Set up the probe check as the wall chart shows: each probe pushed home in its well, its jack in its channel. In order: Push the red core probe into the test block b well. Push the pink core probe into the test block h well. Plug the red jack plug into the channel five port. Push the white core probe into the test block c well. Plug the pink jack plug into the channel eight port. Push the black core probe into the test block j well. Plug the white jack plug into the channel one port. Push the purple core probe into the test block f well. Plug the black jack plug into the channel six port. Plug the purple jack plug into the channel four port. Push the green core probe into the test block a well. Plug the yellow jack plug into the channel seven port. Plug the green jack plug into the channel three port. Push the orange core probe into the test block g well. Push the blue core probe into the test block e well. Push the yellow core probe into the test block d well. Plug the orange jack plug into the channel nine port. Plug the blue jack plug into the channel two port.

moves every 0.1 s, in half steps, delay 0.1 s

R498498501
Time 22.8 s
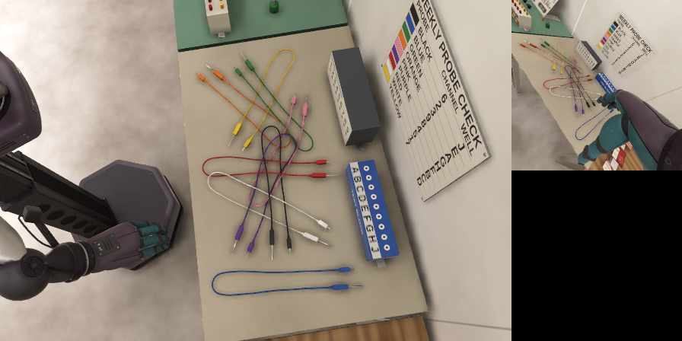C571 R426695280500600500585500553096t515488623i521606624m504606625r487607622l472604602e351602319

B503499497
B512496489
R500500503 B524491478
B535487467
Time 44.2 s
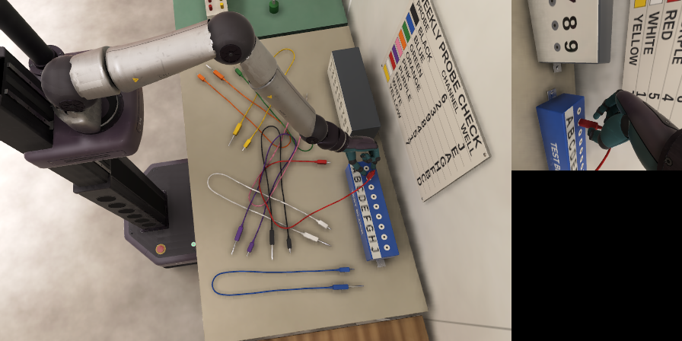C571 R565764345538569439584501554009t515530624i515564625m507543570r490541563l478540557e476652375

R452454562527516515500m499501503r500500502
R447462566540524522500r500500502
R443472567555530528500m500500502r500500501l501500501
R440480567565534531500
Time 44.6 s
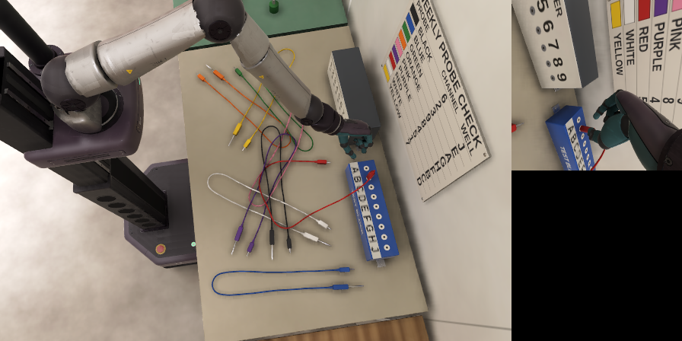C571 R558758355527581447589500546009t515530624i515564625m506544573r490540565l478540558e473642377

R438486563570536529500
R438488563574536526500m500500501l500499501
R435494563576536522500
R435498563575536518500
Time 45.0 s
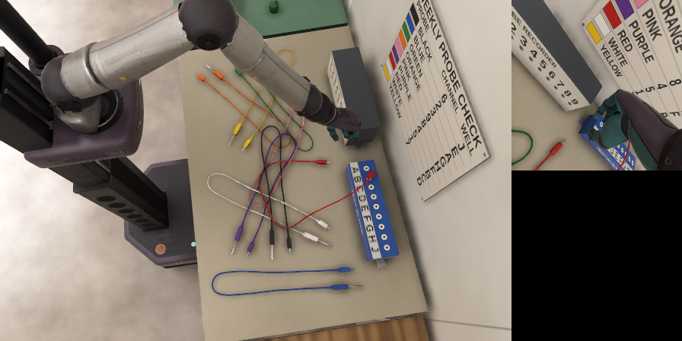C571 R545757369503599486597501524009t515530624i515564625m507544574r490540566l479539560e470631360

R432510563577536514500
R432520563579538510500
R431540561581538506500
R433552560578538500500e453698273
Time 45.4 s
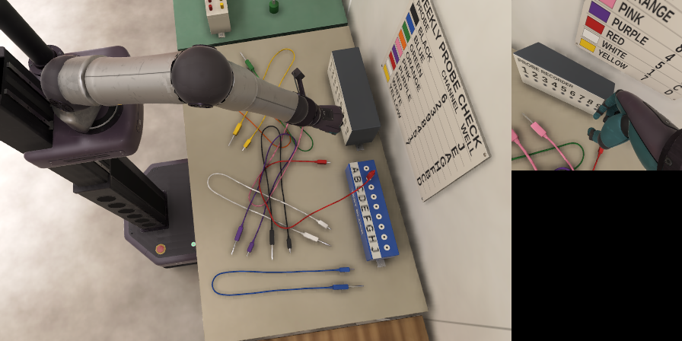C571 R533761382497596529600502504009t515530624i515564625m507544574r490540566l478539560e468640330

R440566557573534496500e434742301
R450570549564532494500e411762346
R464570535545524493500e416726405
R476564524531518494500
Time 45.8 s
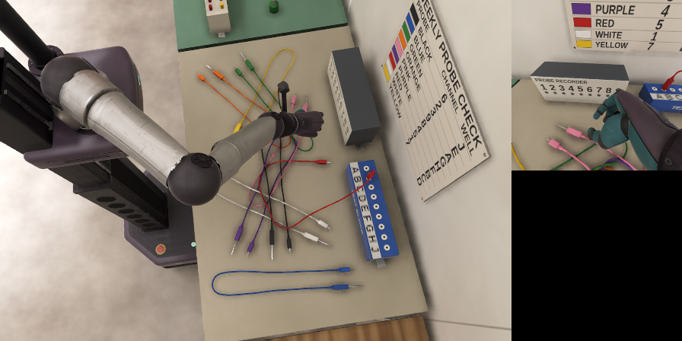C571 R525772392506579561599503487009t515530624i515564625m507544574r490540566l478539560e457678302

R487550513
R492536506
R496520501
hold
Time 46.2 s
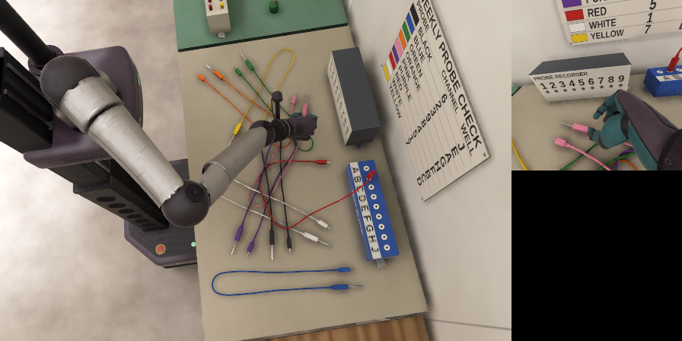C571 R523779393510574566599502483009t515530624i515564625m507544574r490540566l478539560e451693300

hold
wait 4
R497498502
hold
hold
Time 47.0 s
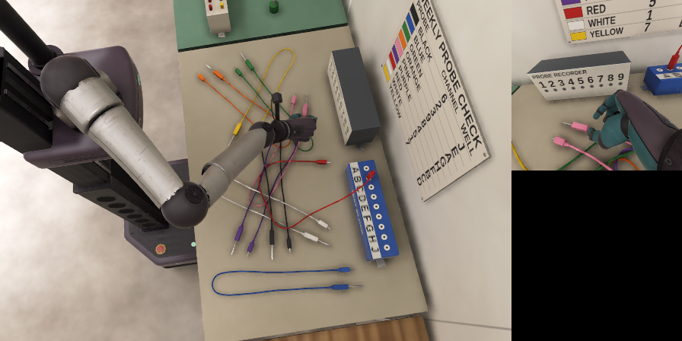C571 R523779393510574566599502483009t515530624i515564625m507544574r490540566l478539560e451693300

hold
hold
Re509490505
Re519478511
Re528466516
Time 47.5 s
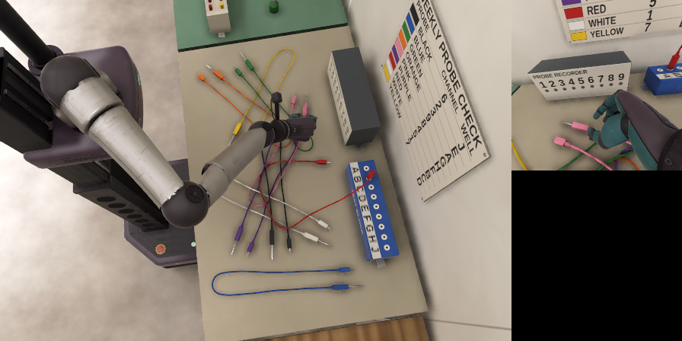C571 R523779394510574566599502483009t515530624i515564625m507544574r490540566l478539560e452692300

Rt500497501i500502500e530462519
R499504508
R502508519499498498500e523492523
R503520533500498497500e520518530
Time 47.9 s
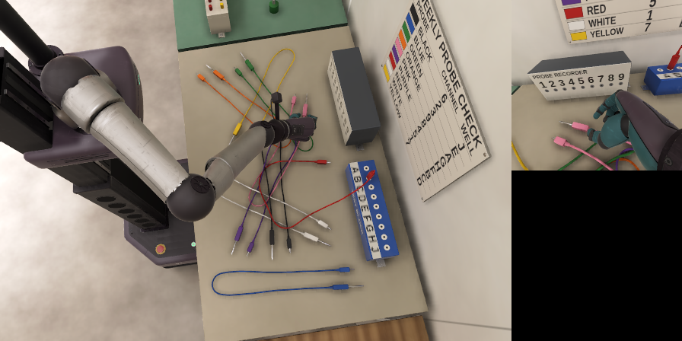C571 R523779394510574566599502483012t515528625i515565625m507544574r490540566l478539560e455688303

R504528545500498497500e520532535
R503536543500498497500
R503536533
R502534519
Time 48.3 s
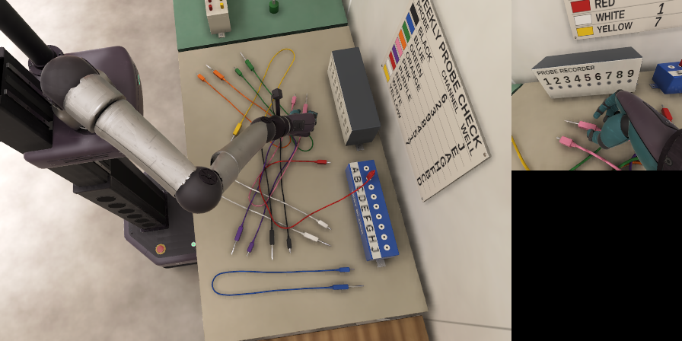C571 R524784401510574566599501484013t515527625i515566625m507544574r490540566l478539560e459694309

R499526508499500498500
R498516504
hold
hold
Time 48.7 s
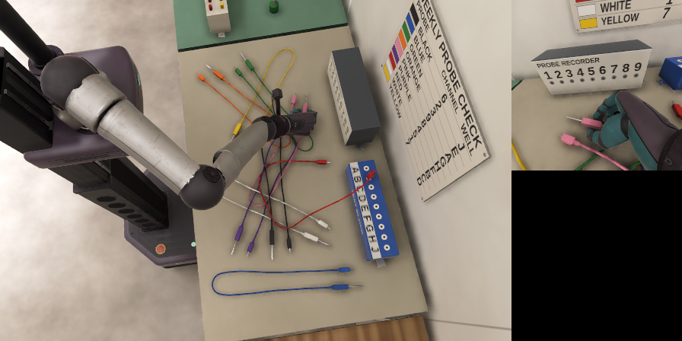C571 R524789403510574566599500485013t515527625i515566625m507544574r490540566l478539560e459697310

hold
R499498498t500507499i500495500
R499496498
Rt500507500i500495500
Rt500504500i501494500
